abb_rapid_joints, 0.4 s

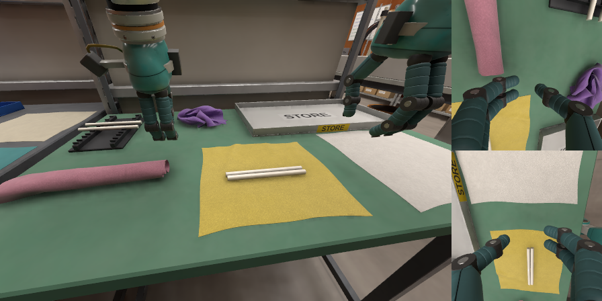R joints 103 82 -98 118 96 -69 -126, 418 -283 109, 9 0 -100, -100 -1 -9, 50, tips 0 -34 145, 12 33 147, -12 34 147. L joints 99 42 -88 99 -102 72 80, 504 54 77, 30 0 -95, 95 -2 30, 23, tips 0 20 145, 12 -19 147, -12 -19 147. Torso joints 483. Base. Head -9 31. Camera 197 -13 202, 84 -13 -52, -15 -99 0
T_ROB_R: MoveAbsJ [102.9,82.3,-98.4,117.8,96.1,-68.7,-126.2], vmax, fine, tool0;
T_ROB_R: g_MoveTo 50.1;
T_ROB_R: Set_thumb [0.0,-33.9,145.4];
T_ROB_R: Set_index [11.5,33.1,146.8];
T_ROB_R: Set_middle [-11.5,33.6,147.0];
T_ROB_L: MoveAbsJ [98.6,42.3,-88.1,99.4,-102.5,72.2,80.3], vmax, fine, tool0;
T_ROB_L: g_MoveTo 22.6;
T_ROB_L: Set_thumb [0.0,20.5,145.4];
T_ROB_L: Set_index [11.5,-19.1,146.9];
T_ROB_L: Set_middle [-11.5,-19.3,146.8];
Set_torso [483.2];
Set_base [0.0,0.0,0.0];
Set_head [-8.5,31.4];

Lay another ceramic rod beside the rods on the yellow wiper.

T_ROB_R: MoveAbsJ [103.0,82.4,-98.3,117.9,96.2,-68.8,-126.2], vmax, fine, tool0;
T_ROB_R: Set_thumb [0.0,-34.2,145.4];
T_ROB_R: Set_index [11.5,32.8,146.8];
T_ROB_R: Set_middle [-11.5,33.9,146.4];
T_ROB_L: MoveAbsJ [97.2,47.7,-88.4,93.2,-99.9,69.2,68.5], vmax, fine, tool0;
T_ROB_L: g_MoveTo 23.0;
T_ROB_L: Set_thumb [0.0,20.7,145.3];
T_ROB_L: Set_index [11.5,-19.3,146.9];
T_ROB_L: Set_middle [-11.5,-19.6,146.9];
Set_base [0.0,0.1,0.0];
